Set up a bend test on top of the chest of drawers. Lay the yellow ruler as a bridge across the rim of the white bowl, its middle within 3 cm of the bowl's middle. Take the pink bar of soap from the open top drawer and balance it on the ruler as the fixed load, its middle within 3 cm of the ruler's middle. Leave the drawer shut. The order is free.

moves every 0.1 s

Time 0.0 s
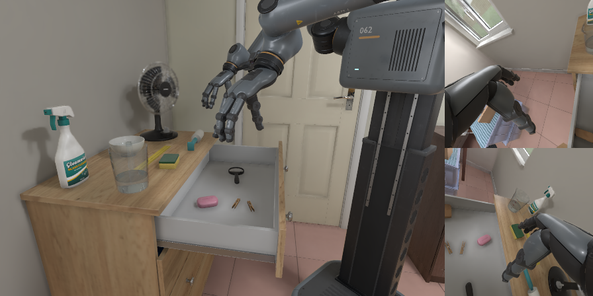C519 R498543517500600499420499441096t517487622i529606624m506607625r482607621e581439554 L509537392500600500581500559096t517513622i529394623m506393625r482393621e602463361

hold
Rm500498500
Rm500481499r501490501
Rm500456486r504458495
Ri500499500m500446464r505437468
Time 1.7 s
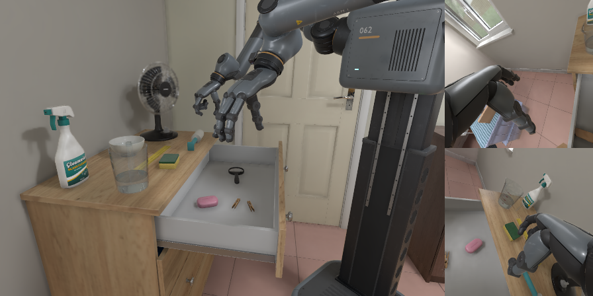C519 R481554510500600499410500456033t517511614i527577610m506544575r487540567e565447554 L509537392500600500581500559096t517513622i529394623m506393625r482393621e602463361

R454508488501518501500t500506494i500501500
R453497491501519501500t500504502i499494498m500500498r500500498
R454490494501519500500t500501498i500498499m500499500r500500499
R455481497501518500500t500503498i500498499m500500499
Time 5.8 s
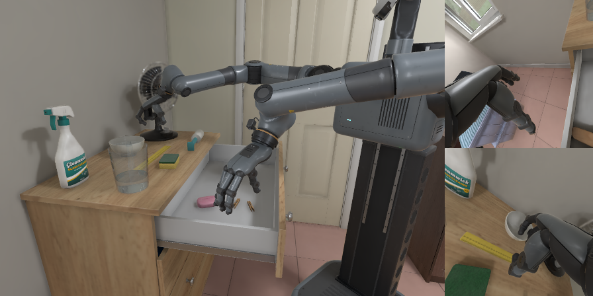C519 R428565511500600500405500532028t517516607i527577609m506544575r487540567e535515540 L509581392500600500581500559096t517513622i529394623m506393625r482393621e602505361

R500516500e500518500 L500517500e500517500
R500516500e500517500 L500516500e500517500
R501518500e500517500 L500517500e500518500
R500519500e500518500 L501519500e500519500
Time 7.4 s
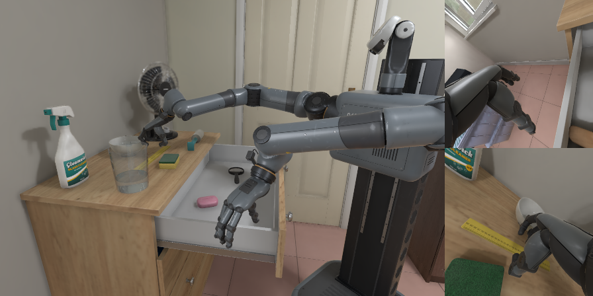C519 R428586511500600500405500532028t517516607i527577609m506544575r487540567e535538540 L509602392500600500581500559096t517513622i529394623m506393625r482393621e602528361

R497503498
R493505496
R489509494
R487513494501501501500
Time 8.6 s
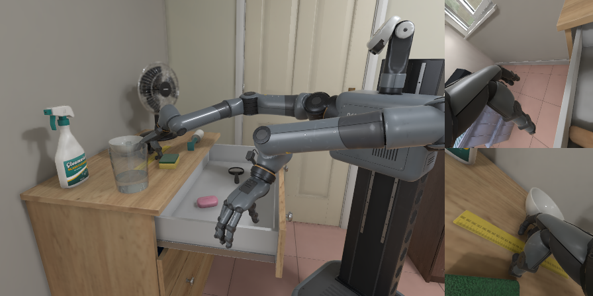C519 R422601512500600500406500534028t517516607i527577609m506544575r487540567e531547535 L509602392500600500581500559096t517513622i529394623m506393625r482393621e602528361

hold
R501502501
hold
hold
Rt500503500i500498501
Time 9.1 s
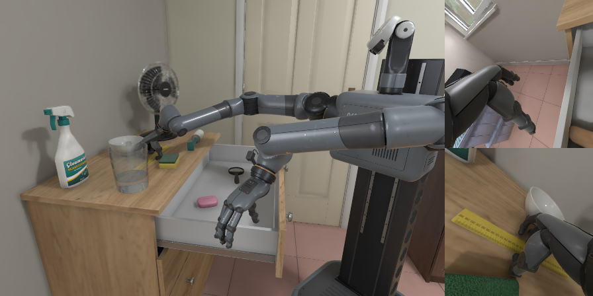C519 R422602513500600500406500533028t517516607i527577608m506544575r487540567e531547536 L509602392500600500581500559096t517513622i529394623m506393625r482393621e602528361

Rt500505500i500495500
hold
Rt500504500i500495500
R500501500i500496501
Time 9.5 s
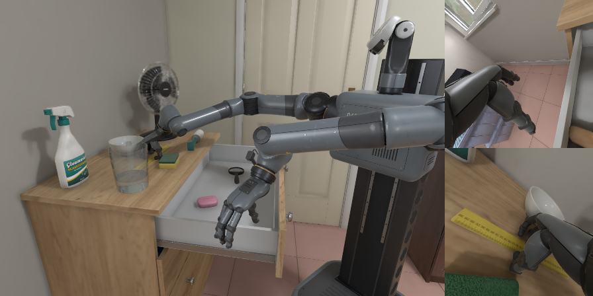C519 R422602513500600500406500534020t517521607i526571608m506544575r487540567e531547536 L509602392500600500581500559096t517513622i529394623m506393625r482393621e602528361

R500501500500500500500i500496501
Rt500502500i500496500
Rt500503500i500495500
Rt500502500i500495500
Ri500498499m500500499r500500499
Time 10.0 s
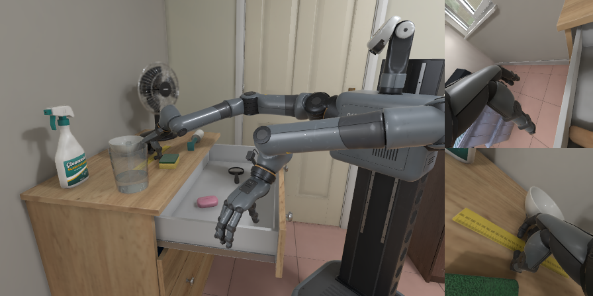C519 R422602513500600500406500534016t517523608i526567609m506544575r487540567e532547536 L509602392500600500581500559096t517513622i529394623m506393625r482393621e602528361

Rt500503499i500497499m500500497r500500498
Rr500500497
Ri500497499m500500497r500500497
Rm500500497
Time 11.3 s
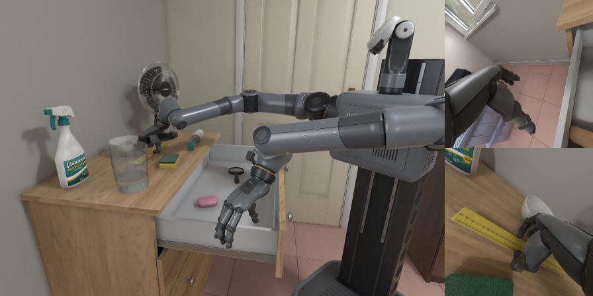C519 R422593510499600501406498533015t517524608i526567610m506544568r487541560e532544536 L509602392500600500581500559096t517513622i529394623m506393625r482393621e602528361

R500466505504494509500
R490460506504493512500t501509497i499491496m500501498r500501498
R478461504503493514500
R468470501501493514500t502509497i499490496m500501498r500500498
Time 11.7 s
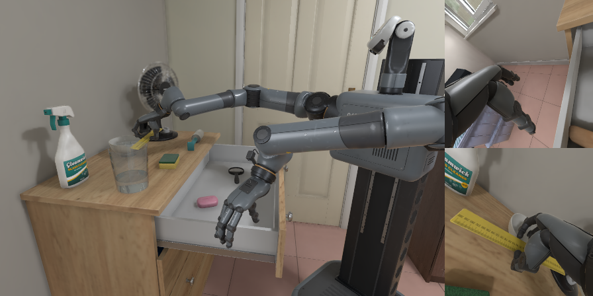C519 R418576513481598506405480524016t516524608i526567610m506545566r487542558e534539539 L510602392500600500581500559096t517513622i529394623m506393625r482393621e602528361

R465482499501493513500
R473492500502492511500
R482498502503492509500
R482501506504494505500
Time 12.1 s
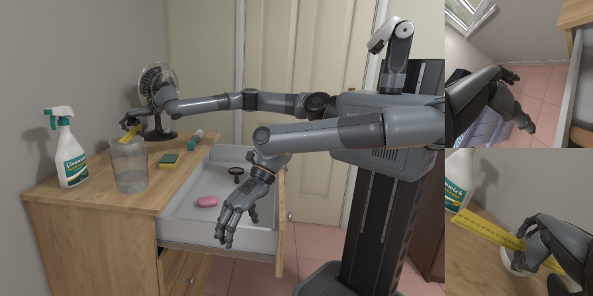C519 R405571513465594506407465512016t516524608i526567610m506545564r487542557e531543535 L509602392500600500581500559096t517513622i529394623m506393625r482393621e602528361

R479505509504496501500
R476509513503498498500
R477513517503500496500
R483520514502500495500e482498448
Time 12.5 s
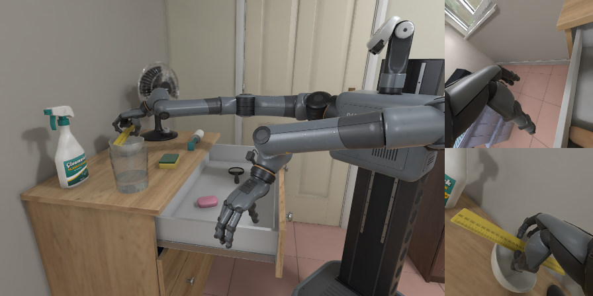C519 R395575520467594509406467507016t516524608i526567610m506545564r487542557e524547521 L509602392500600500581500559096t517513622i529394623m506393625r482393621e602528361

R490513510e486491449 Le501503501
R494492509501501502500e493492464
R498490503e497495484
hold
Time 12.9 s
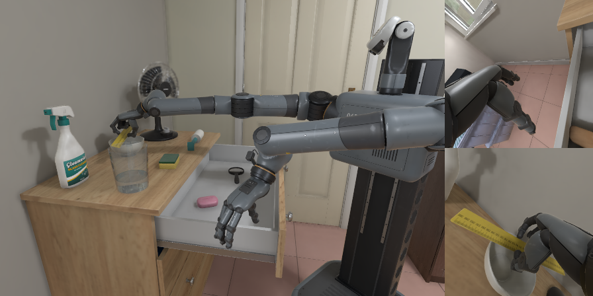C519 R393577523468594510406467506016t516524608i526567610m506545564r487542557e520544506 L509602392500600500581500559096t517513622i529394623m506393625r482393621e602528361

hold
hold
hold
R501501502
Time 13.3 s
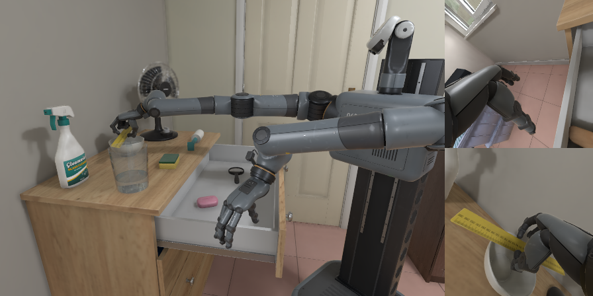C519 R392577523468594511406467507016t516524608i526567610m506545564r487542557e520544506 L509603392500600500581500559096t517513622i529394623m506393625r482393621e602528361

R502504505498500500500
R501507505496500500500
R501508504496500500500
R501509503496500500500
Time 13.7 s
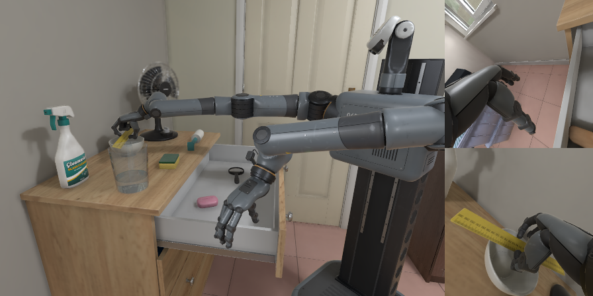C519 R393580525468595507406468508016t516524608i526567610m506545564r487542557e520545508 L509602392500600500581500559096t517513622i529394623m506393625r482393621e602528361

R501507501497500500500
R501504500
Rt502507498i499492497m500500499
R500501500t501502499i500497499
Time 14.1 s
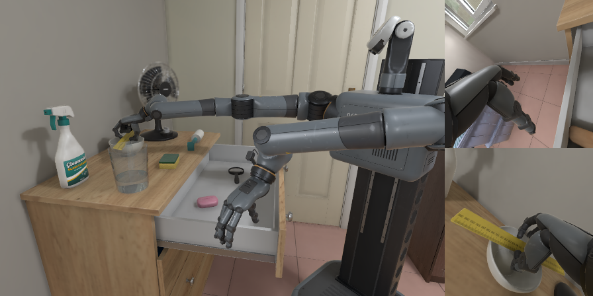C519 R393582525468595504406468509016t516524608i526567610m506545564r487542557e520546508 L509602392500600500581500559096t517513622i529394623m506393625r482393621e602528361

R501501500t500499500i500501500m500500501
R501503500t500498500i500502500m500500501
R501504500t500497500i500503500
Rt500494500i501507499m500499504r500499503
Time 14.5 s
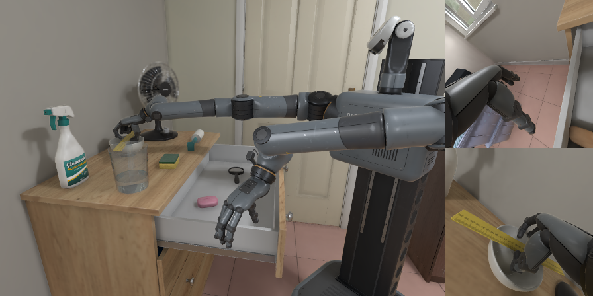C519 R393584525468595504406468509019t517522608i526569610m506545565r487542557e520546508 L509602392500600500581500559096t517513622i529394623m506393625r482393621e602528361

R500500500t500493500i501509499m500499507r500498506
Rt501495500m500499507r500498506e501494508
Ri500503500m500500505r500499505
Rm500500503r500500504
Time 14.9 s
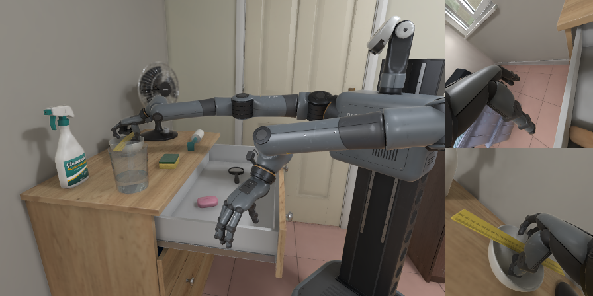C519 R393584525468595504406468509029t517515608i527577609m506544572r487540564e521545510 L509602392500600500581500559096t517513622i529394623m506393625r482393621e602528361

Rm500500502
hold
Rm500500501
R500497500
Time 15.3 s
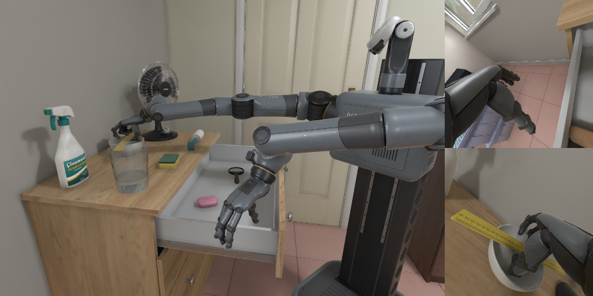C519 R393584525468595504406468509029t517515608i527577609m506544575r487540566e521545511 L509602392500600500581500559096t517513622i529394623m506393625r482393621e602528361

R500492500t500501499
R500486500
R500480500
R502484501500499499500e502487510 Le500500501
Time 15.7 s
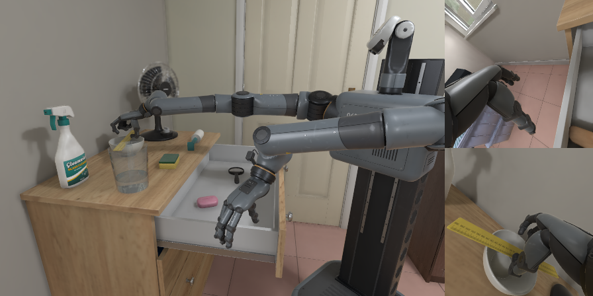C519 R393578525468595504406468509028t518516607i527577609m506544575r487540566e520543510 L509602392500600500581500559096t517513622i529394623m506393625r482393621e602528361

R508490500500498499500e511486537
R512491498501497500500e517487547
R517492497501496501500e518490544
R526491493502492501500
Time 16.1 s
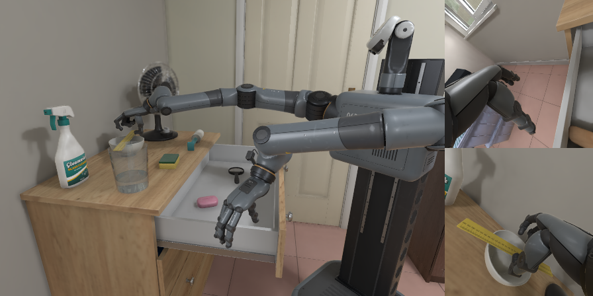C519 R398574524468595504405468504028t518516607i527577609m506544575r487540566e526538526 L509602392500600500581500559096t517513622i529394623m506393625r482393621e602528361

R536491490503487501500
R539492489504485501500
R539495489504484501500
R536498488504483502500
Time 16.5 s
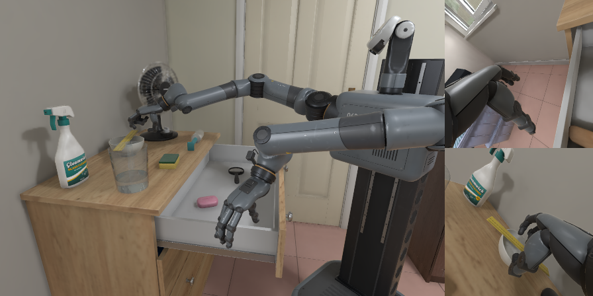C519 R415570519464593503408466479028t518516607i527577609m506544575r487540566e540528544 L509602392500600500581500559096t517513622i529394623m506393625r482393621e602528361

R535500488505483502500
R534502489505483502500
R534503489504483502500
R535506488504483502500
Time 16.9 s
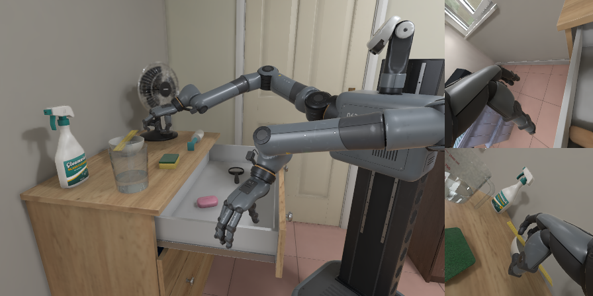C519 R430571513460592501418465455028t518516607i527577609m506544575r487540566e551520551 L509602392500600500581500559096t517513622i529394623m506393625r482393621e602528361

R536507486505483503500
R538509486505483503500
R540512485505483503500
R542516484505483504500e522491507
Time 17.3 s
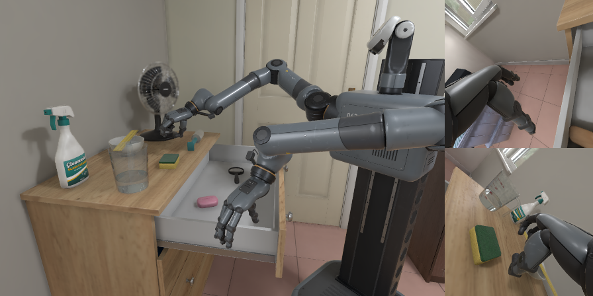C519 R447576506455589498434466433028t518516607i527577609m506544575r487540566e562514554 L509602392500600500581500559096t517513622i529394623m506393625r482393621e602528361

R543520484505483504500e521494507
R543522484504484504500e518490502
R542524485504485504500e514488499
R540527485504485505500e510493500
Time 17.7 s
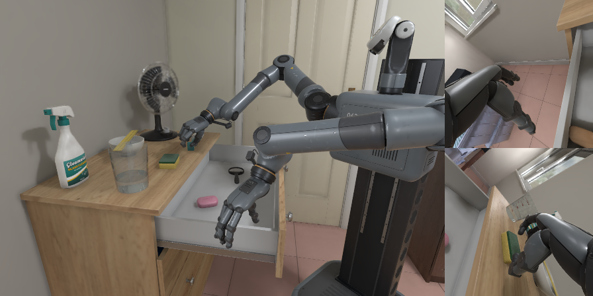C519 R465585500450586494454468417028t518516607i527577609m506544575r487540566e570509555 L509602392500600500581500559096t517513622i529394623m506393625r482393621e602528361

R541531483504483505500
R535529487504484506500
R530530488505484506500
R526531488505484506500
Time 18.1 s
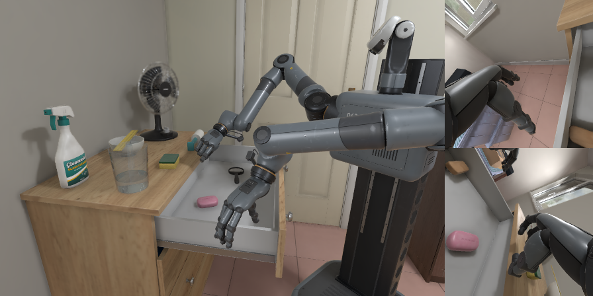C519 R479598494444582487479471407028t518516607i527577609m506544575r487540566e571509555 L509602392500600500581500559096t517513622i529394623m506393625r482393621e602528361

R524533487504484505500
R523536486504485505500
R522540485505486506500
R519536487505487506500
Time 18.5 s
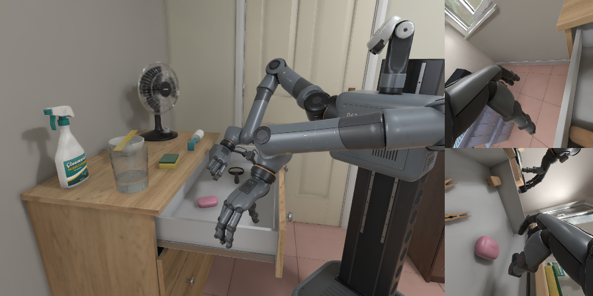C519 R489614487441578480502477403028t518516607i527577609m506544575r487540566e564513555 L509602392500600500581500559096t517513622i529394623m506393625r482393621e602528361

R514526491504489505500
R509517495503492503500
R505510498502495502500
R502504499501497501500
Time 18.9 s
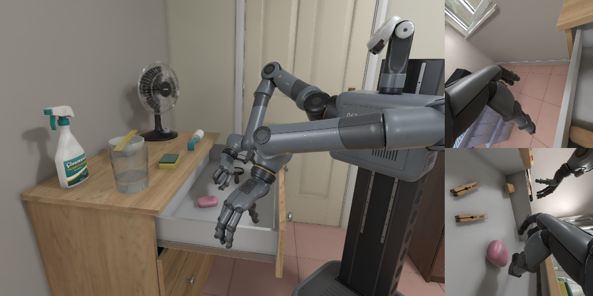C519 R492621485439576477514482403028t518516607i527577609m506544575r487540566e559517554 L509602392500600500581500559096t517513622i529394623m506393625r482393621e602528361

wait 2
R500500500
Rt500499503i500502504
Rt499493510i500510512
Rt499483514i501520514
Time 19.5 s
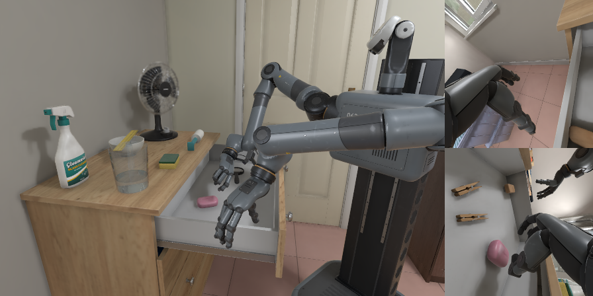C519 R492621485440576477515482403032t517514612i527582615m506544575r487540566e558517554 L509602392500600500581500559096t517513622i529394623m506393625r482393621e602528361

Rt500476511i502520510
Rt500480504i501515502
Rt501489500i501507499
Rt500495499
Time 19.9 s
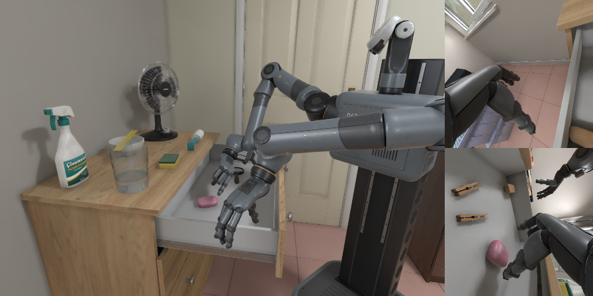C519 R492621485440576477515482403066t517490623i529602625m506544575r487540566e558517554 L509602392500600500581500559096t517513622i529394623m506393625r482393621e602528361

hold
hold
R498503500t500502501i500498501
R495508499t500507502i499493501
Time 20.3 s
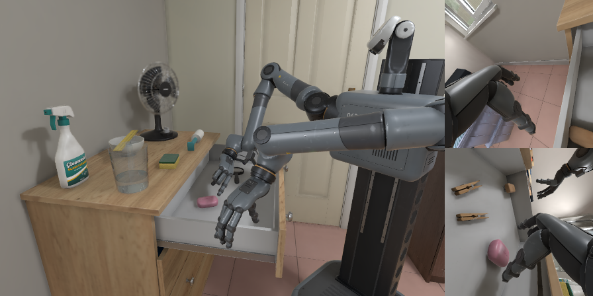C519 R492622485440576477515482403069t517488622i529603624m506544575r487540566e558518554 L509602392500600500581500559096t517513622i529394623m506393625r482393621e602528361

R490516498t500512502i499489501
R486521498t500507502i500495501
R485524498t500502500i500499500
R486523497t500502499i500497499
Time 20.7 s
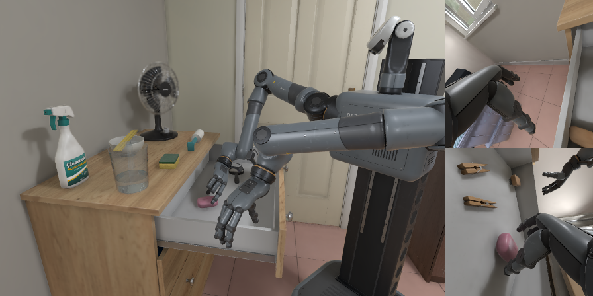C519 R485631484440576476515481403056t517497624i528596625m506544575r487540566e551525552 L509602392500600500581500559096t517513622i529394623m506393625r482393621e602528361

R490517497t500502499i500497499
R494509498501500500500t500503500i500496500
R498504499t500505500i500494500
hold
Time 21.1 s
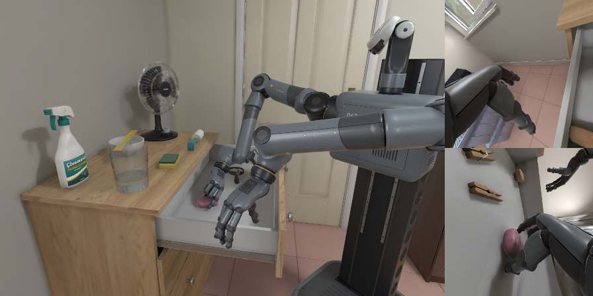C519 R483635483440576477515482403048t517501624i527589625m506544575r487540566e547530551 L509602392500600500581500559096t517513622i529394623m506393625r482393621e602528361

R500500500t500504500i500495500
Rt500504500i499494500
Rt500504500
Ri499495500
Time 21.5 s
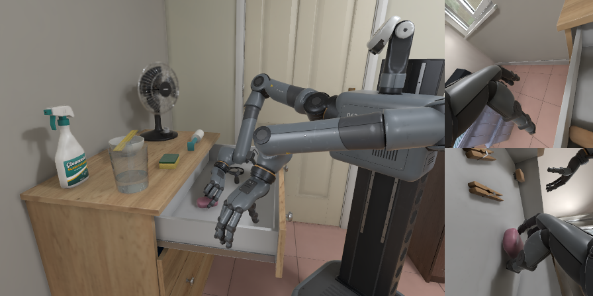C519 R483635483440576477515482403040t517506624i527582625m506544575r487540566e547530551 L509602392500600500581500559096t517513622i529394623m506393625r482393621e602528361

Rt500503500i500495500
Rt500503500i500495500
Ri500495500
Rt500499500i500498500
Rt500507500i499493499m500500498r500500499
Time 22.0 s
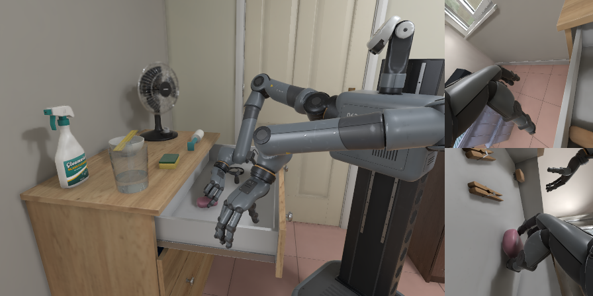C519 R483635483440576477515482403037t517507624i526578625m506544575r487540566e547530550 L509602392500600500581500559096t517513622i529394623m506393625r482393621e602528361

Rt501514499i499487498m500500497r500500497
Rt501518499i499485497m500500497
Rt501516499m500500497r500500497
R501499500t502518498i499483496m500500497r500500497 L501499500
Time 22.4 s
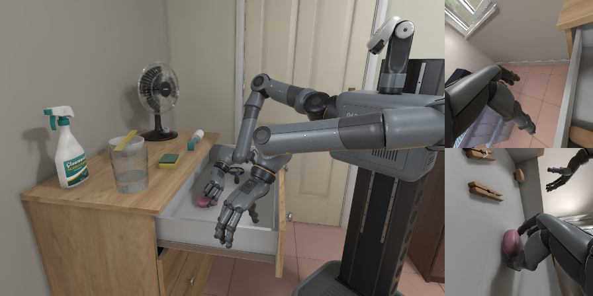C519 R483636483440576477515482403034t516510624i526576625m506544571r487540563e547530550 L509602392500600500581500559096t517513622i529394623m506393625r482393621e602528361

R502495500t502518498m500500497r500500497 L504497501
R504490499i499483497m500500497r500500497 L509494503500501500500
R507483498 L518488505500503500500
R510475499t503518498m500500497r500501497 L527484507500506500500
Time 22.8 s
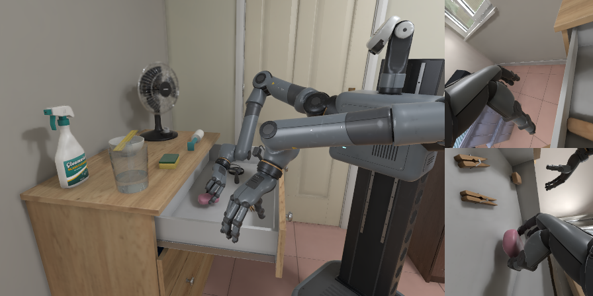C519 R485630483440576477515482403033t516510624i526576625m506544567r487540559e549527551 L515599394500600500583500556096t517513622i529394623m506393625r482393621e605526359

R512465500 L537482508500511501500
R511456501m500500497 L544482509500515501500
R507451504m500501498r500501499 L547485509500517500500
R502449507500501500500 L548489509500518500500
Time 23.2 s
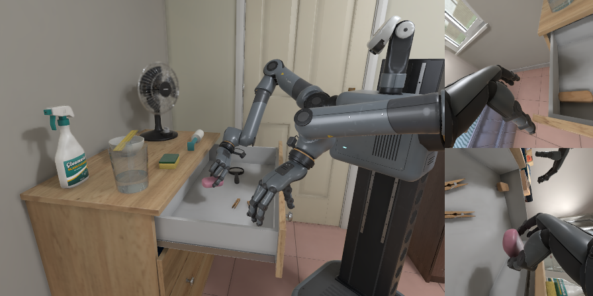C519 R489611484440576477514482403033t516511624i526576625m506545564r487542557e561515554 L534592397498600499593502536096t517513622i529394623m506393625r482393621e619519349

R496450508500503500500 L549495510500517500500
R489451508499506500500 L549501510500517500500
R481455510499511500500e523485499 L548508509500517500500e539498487
R473459511500514500500 L546516510501517500500e536501489
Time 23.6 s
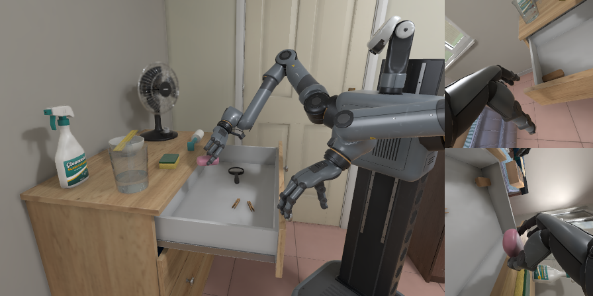C519 R483590488437577485502482402033t516511624i526576625m506545564r487542557e573504553 L555593401497600499599503511096t517513622i529394623m506393625r482393621e636517342

R467464512500516500500 L541524510501517500500
R462469514500518500500 L535531510500516500500
R459473514500518501500 L524533508500513500500
R456477515500517501500 L514532507500509500500
